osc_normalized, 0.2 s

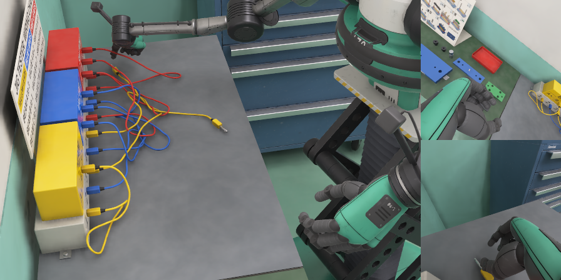R 417 -727 56, 30 -47 -83, -86 -52 -2, 13, tips 15 27 125, 15 67 125, 6 44 74, -9 40 66, -21 39 60. L 422 304 318, 14 -81 -57, -81 -42 40, 25, tips 15 -26 124, 21 -67 126, 4 -67 125, -12 -68 122, -27 -69 109. Base. Camera 805 795 939, -32 -71 -62, -90 43 -3

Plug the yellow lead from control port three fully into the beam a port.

[0.085, 0.099, -0.052, 0.000, 0.000, 0.000, 0.73, 0.000, 0.000, 0.000, 0.000, 0.000, 0.000, 0.000, 0.000, 0.000, 0.000, 0.000, 0.000, 0.000, 0.000, 0.000, 0.000, 0.000, 0.000, 0.000, 0.000, 0.000, 0.47, 0.000, 0.000, 0.000, 0.000, 0.000, 0.000, 0.000, 0.000, 0.000, 0.000, 0.000, 0.000, 0.000, 0.000, 0.000, 0.000, 0.000, 0.000]
